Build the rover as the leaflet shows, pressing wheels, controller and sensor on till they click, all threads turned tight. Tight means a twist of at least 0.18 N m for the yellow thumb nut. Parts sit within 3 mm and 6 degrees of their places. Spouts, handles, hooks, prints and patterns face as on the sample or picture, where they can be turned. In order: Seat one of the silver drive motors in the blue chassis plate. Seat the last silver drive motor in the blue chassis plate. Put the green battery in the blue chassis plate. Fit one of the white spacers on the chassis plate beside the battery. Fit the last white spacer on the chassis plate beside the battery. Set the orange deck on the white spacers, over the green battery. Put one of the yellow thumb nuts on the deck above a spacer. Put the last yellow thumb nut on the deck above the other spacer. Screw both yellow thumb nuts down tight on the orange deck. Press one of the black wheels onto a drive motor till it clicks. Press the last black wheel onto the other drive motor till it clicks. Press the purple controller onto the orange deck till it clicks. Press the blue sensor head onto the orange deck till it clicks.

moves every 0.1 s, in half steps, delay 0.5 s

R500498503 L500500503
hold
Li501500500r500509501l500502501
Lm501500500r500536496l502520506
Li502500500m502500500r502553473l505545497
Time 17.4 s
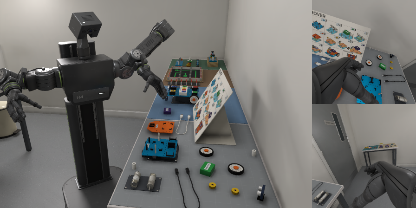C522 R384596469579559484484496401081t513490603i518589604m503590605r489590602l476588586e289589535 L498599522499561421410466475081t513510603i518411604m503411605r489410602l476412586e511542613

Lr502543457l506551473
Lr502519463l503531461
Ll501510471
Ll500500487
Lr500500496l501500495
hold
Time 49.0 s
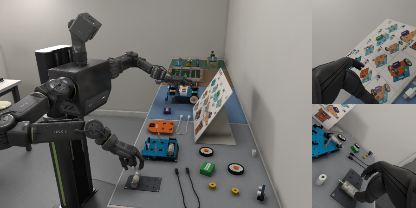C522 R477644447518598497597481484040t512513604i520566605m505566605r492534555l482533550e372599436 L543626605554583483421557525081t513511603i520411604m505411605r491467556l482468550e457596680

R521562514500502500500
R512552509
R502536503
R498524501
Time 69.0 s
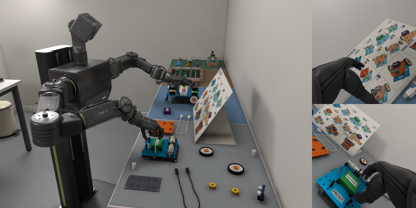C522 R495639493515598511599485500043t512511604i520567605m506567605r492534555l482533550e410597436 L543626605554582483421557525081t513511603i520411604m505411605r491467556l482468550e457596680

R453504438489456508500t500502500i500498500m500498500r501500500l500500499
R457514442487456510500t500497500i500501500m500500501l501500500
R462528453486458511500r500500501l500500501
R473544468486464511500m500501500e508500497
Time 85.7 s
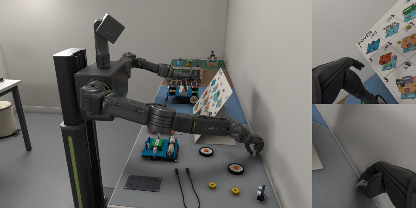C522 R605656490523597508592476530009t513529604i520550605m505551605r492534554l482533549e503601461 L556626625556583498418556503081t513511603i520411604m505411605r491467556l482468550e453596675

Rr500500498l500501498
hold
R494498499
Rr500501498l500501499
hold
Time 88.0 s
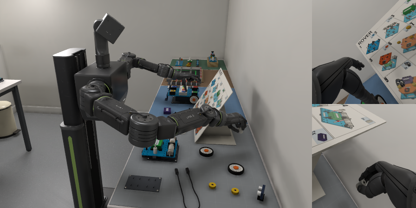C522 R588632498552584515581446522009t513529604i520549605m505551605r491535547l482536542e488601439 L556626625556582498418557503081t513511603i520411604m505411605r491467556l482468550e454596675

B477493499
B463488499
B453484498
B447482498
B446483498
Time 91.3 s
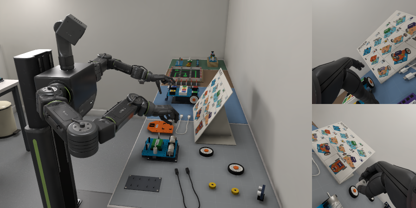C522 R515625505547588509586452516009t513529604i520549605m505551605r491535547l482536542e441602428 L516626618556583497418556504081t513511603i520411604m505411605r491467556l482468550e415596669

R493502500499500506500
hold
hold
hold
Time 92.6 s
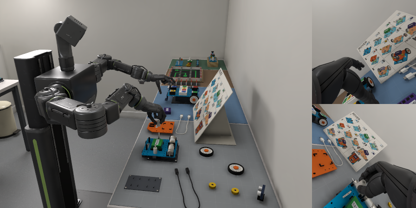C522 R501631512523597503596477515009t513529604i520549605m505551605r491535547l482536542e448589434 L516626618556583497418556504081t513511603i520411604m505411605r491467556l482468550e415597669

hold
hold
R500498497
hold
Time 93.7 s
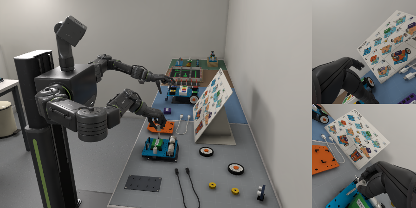C522 R501636512523597503596477515009t513529604i520549605m505551605r491535547l482536542e448592434 L516626618556583497418556504081t513511603i520411604m505411605r491467556l482468550e415597669

R496512498
R498512497
R499510498498502501500
R497512500
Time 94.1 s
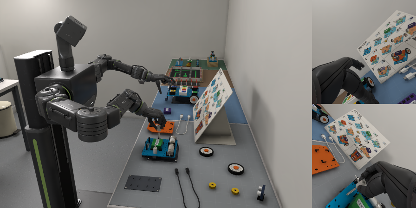C522 R501636512523597503596477515008t513529604i520549605m504550604r491536547l482536542e448592434 L516626618556583497418556504081t513511603i520411604m505411605r491467556l482468550e415597669

R497512500
R497510500
R499506498
hold
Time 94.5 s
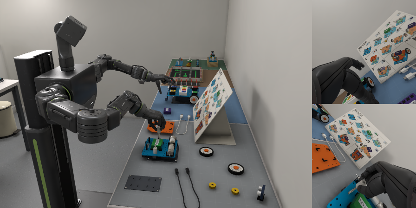C522 R501638512523597503596477515008t513529604i520549605m504550604r491536547l482536542e448593434 L516626618556583497418556504081t513511603i520411604m505411605r491467556l482468550e415597669

hold
hold
R496514498
R498528497
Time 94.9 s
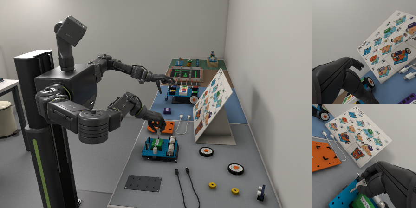C522 R501640512522597502596478514008t513529604i520549605m504550604r491536547l482536542e448595434 L516626618556583497418556504081t513511603i520411604m505411605r491467556l482468550e415597669

R499540498e501522502
R499542498e501522502
R497534500e501518502
R496524498t499509497m501496498e500512500
hold
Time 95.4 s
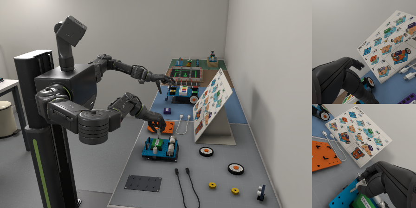C522 R501640512522597502596477514008t513529604i520549605m504550604r491536547l482536542e449595434 L516626618556583497418556504081t513511603i520411604m505411605r491467556l482468550e415597669

hold
hold
Rt501506498i499497499m500496498
R499500498t500502500i500499500m500498500
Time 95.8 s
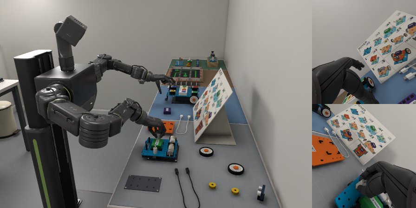C522 R501648512522597502596478514008t513529604i520550605m504550605r491536547l482536542e449599435 L516626618556582497418557504081t513511603i520411604m505411605r491467556l482468550e415597669

Rt500499500i500501500m500501500
Rt500499500i500501500m500501500
Rt500498500i500502500m500502500
Rt500498500i500502500m500502500
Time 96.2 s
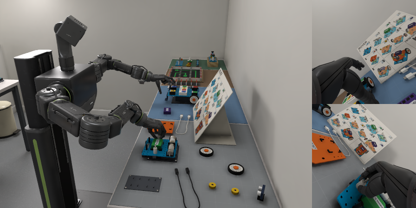C522 R501649512522597502596478514008t512530604i520550605m505551605r491536547l482536542e449599435 L516626618556583497418556504081t513511603i520411604m505411605r491467556l482468550e415597669

Rt500494500i500506500m500506500r500499501l500499501
Ri500506500r500500503l501497502
Rt501495500r500499503l501498504
Rr500499506l501499505
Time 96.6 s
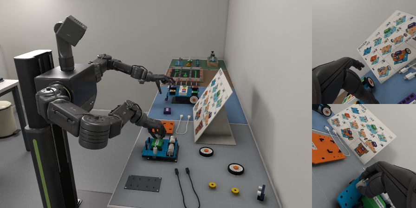C522 R501649512522597502596478514011t512528604i520551605m505552605r491536547l482536542e449599435 L516626618556582497418557504081t513511603i520411604m505411605r491467556l482468550e415597669

R497494500 L496500495t500497501i500505501m500503500
R498470501504500499500r500499504l500500503 L492508473493506500500t500495501i500508501m500505500
R499448506511504502500 L488520447487514502500m500505500
R498446524521510504500l500500501 L483530420479522508500t500495500m500505500
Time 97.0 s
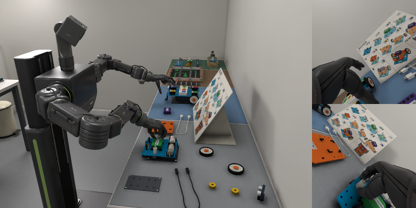C522 R501649512522597502596478514021t512523604i520556605m505557605r491535548l482534543e449600435 L516626618556583497418556504081t513511603i520411604m505411605r491467556l482468550e415597669

R498460544532516509500t500496500i500504500m500503500l500500501 L480538407475524514500t500494501i500502500m500502500
R497482560538518511500t500490500i500509500m500509500e526512531 L481538404476524521500t500481502i500509501m500509500r500500498l500499499
R499498566541520514500t500486500i500514500m500514500e528522534 L483536410476522528500t500496500i500502500m500502500r500499499l500499500
R499508566540520517500t500483500i500516500m500517500e528528537 L484532419480520533500t500504499i500497500
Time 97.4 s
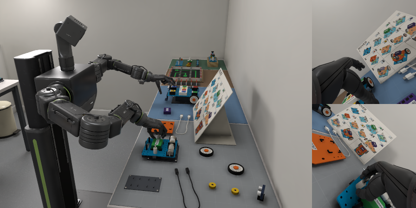C522 R501648512522597503596477514025t513521604i520558605m505558605r491534554l482533548e449599435 L516626617556583496418556504081t513508604i520416605m505413605r491467556l482468550e415597669

R498516561539520518500t500486500i499514500m500514500 L486528428482516536500
R497524552536518515500 L488524434483514538500
R497530542531516514500 L490524440486512538500
R496524525522510509500i500501500 L491524442487510540500
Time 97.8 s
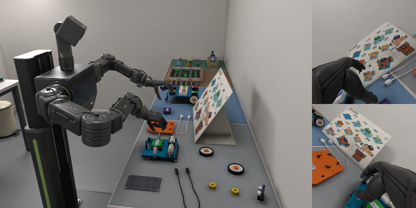C522 R501641517520597514598479505029t513519604i520560605m505560605r491534555l482533550e451598437 L514632604551584481415553507070t513502605i520420605m505417605r491467556l482468550e421597668

L492524446488508541500
L492526453490508537500
R497500500500500500500 L494530462491506532500
L495522476496504521500
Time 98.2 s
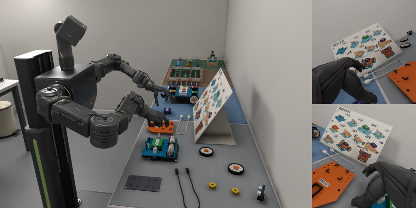C522 R501643531512592537599491488068t513500604i520580605m506580605r491534555l482533550e455604443 L510638588528589464407534512070t513502605i520419606m505419605r491466555l482467550e431596666

L496512488
R499498498 L496502495500500503500
hold
L499498498
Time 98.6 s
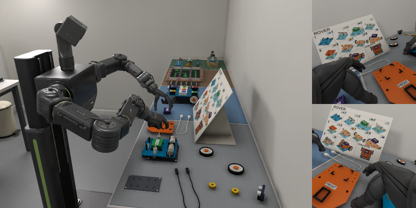C522 R501646534511589544599497483070t513498604i520581605m506581605r491534555l482533550e455608444 L509642580507590457402515515070t513502604i520419606m505419605r491466555l482467550e441596663

hold
hold
hold
hold
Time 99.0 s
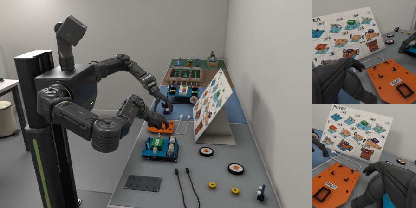C522 R501646534510589544599497483070t513498604i520581605m506581605r491534555l482533550e456608444 L508646576495589455402503517070t513502604i520419606m505419605r491466555l482467550e444596661

hold
Lm500501500
Lt500502500i498497500m499512498
Lt500505500i496495499m499533485
Lt500507499i494494498m500538470
Lt500506499i495495499m501528462
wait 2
Lm500501496
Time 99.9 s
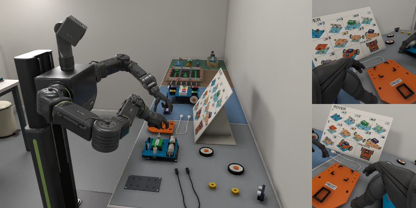C522 R501646534510589544599497483070t513498604i520581605m506581605r491534555l482533550e455608444 L508646576495589455401503517069t513503604i519417606m505428604r491466555l482467550e444596661

hold
hold
hold
hold
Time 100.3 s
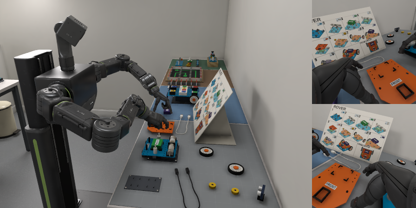C522 R501646534510589544599497483070t513498604i520581605m506581605r491534555l482533550e455608444 L508646576495589455401503517060t513510603i513411604m505463565r491466555l482467550e444596661

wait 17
Rt500498500i499501500m499494499
Rt500496500i497504499m499474491
Rt500493500i495506499m499463476
Rt500493499i494506498m500466466
Ri496504499m501482468
Rm501494485
Rm501498494
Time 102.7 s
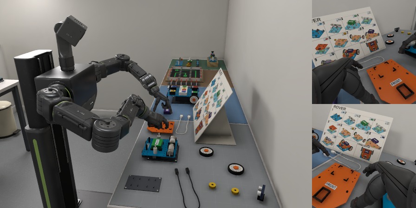C522 R501646534510589544599497483070t513497604i519582605m505576605r491534555l482533550e455608444 L508646576495589455401503517060t513510603i513411604m505464563r491466555l482467550e444596661

Rm500500496
hold
Rm500500498
hold
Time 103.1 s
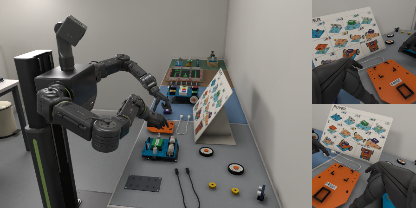C522 R501646534510589544599497483061t512490603i513589604m505537567r491534555l482533550e455608444 L508646576495589455401503517060t513510603i513411604m505464563r491466555l482467550e444596661

hold
hold
hold
hold
hold
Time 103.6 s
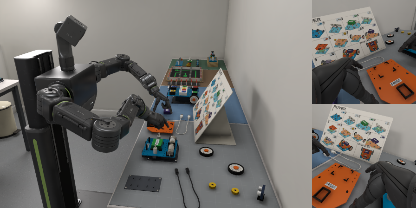C522 R501646534510589544599497483061t512489603i513589604m505537562r491534555l482533550e455608444 L508646576495589455401503517060t513510603i513411604m505464563r491466555l482467550e444596661

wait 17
R498508501t500504501i500495501 L498508497t500496501i500504501
R497518502500498500500t500512502i500489502 L496518498500498500500t500489501i500512501
R498528504t500516501i500485501 L496528498t500485501i500516501
R498532504t500513500i500487500 L496532498t500487500i500514500
R497532502t500510500i500489500 L498532497t500489500i500506500
R498532501t500507500i500492500 L498532497t500494500i500505500
R498528501t502525496i502476496m500500498r500500498l501500498e499512506 L496528495t500494500i500506500e514502495
R498526501t500505500i500495500m500500499r500500501l501500500e500510503 L496526495t501483498i501519498m500500498r500500498l500500498
R497522500t499496500i499506500m500500501r500500501e500508503 L498522497t500497500i500504500m500500499r500501500l500501500
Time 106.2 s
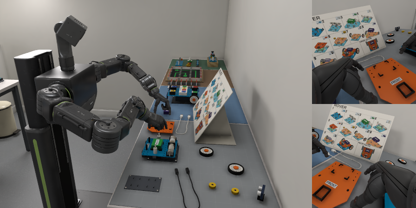C522 R501649535510589544599497484045t513500605i513578606m505537562r491534555l482533550e455610445 L508649576495589454401503516044t513500605i513423605m505464563r491466555l482467550e445597661

R499518498t499489501m500500501l500500501 L499518498t500504500i500495500m500500501r500500501
R498514501 L498512497i499490501m500500501
R500508503 L496508495
R499504506 L497504492
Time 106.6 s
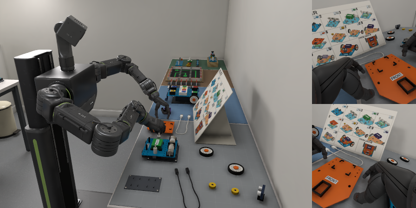C522 R501654535510589544599497484022t513515604i513561605m505537562r491534555l482533550e455613446 L508654575495589454401503516029t513490605i513432605m505464563r491466555l482467550e446598660

R499500508 L497500490
R499500508 L496500488
R499500508 L497500490
L497500492
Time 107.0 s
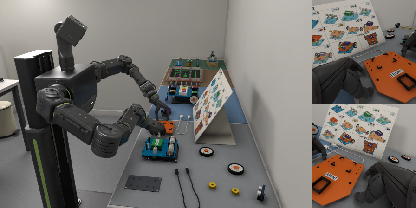C522 R501658535510589544599497484027t512512604i512566605m505537562r492534556l482533550e455614446 L508658575496589454401503516024t513486604i513435605m505464562r492466555l482468550e447599660

hold
hold
hold
R498498501 L498498497
